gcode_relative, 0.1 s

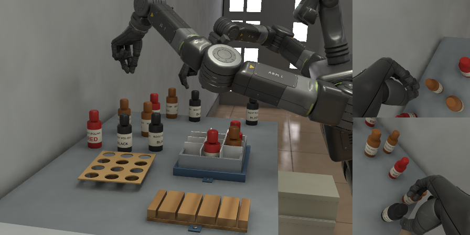R 540 -209 932, 0 0 -100, 97 25 0, 45, tips 15 17 125, 24 77 125, 6 77 125, -10 40 66, -21 39 59. L 707 26 1018, 0 0 -100, -85 53 0, 0, tips 15 -40 125, 24 -51 126, 7 -51 126, -10 -40 66, -22 -39 60. Base. Camera 282 1369 1243, 19 -95 -26, -98 -21 2

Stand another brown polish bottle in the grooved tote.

T1 G91 G1 X4.0 Y-1.1 Z0.3 A0.0 B0.0 C-0.8 S44.8
T2 G91 G1 X-0.8 Y3.8 Z-2.3 A0.0 B0.0 C-0.3 S0.0
T2 M100 (thumb) 0.0 3.5 0.6
T2 M100 (index) 0.6 -3.4 0.6
T2 M100 (middle) 0.0 -4.1 0.6
